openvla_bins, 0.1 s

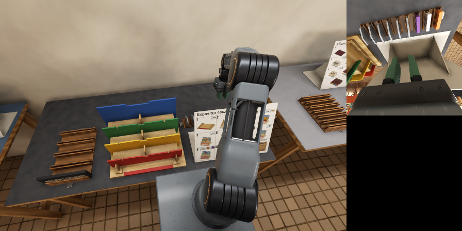R 259 -104 827, 2 72 69, 99 -13 10, 22. Base. Camera 848, 0 -58 -81

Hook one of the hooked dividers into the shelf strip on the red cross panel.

132 137 144 127 128 128 61 128 128 128
